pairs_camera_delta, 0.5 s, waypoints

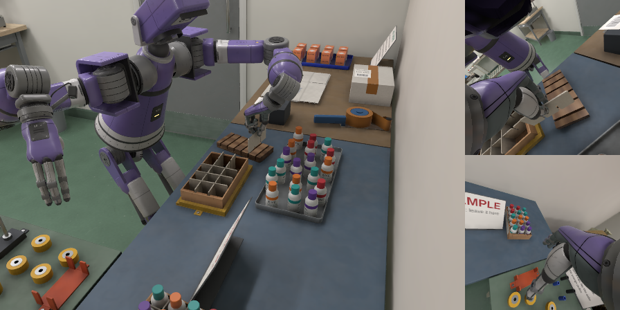R -370 58 800, 2 85 53, 40 48 -78, 96, tips 15 -12 123, 21 106 124, 4 106 125, -13 107 122. L 88 -81 1306, 2 85 53, 85 27 -45, 0, tips 15 -39 124, 23 -53 125, 6 -53 125, -10 -41 59. Base. Camera 741, -2 -85 -53

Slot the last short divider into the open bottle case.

R: position x=+1 y=-1 z=+0 | L: position x=-22 y=+3 z=-21 rotation rx=-0.7 ry=-19.5 rz=-10.9 thumb thumb_x=+1 thumb_y=-12 thumb_z=-4 index index_x=-2 index_y=+7 index_z=-3 middle middle_x=+0 middle_y=+5 middle_z=-2 ring ring_x=+0 ring_y=-1 ring_z=-3 | base forward=+0 left=+0 turn_left=+0.0
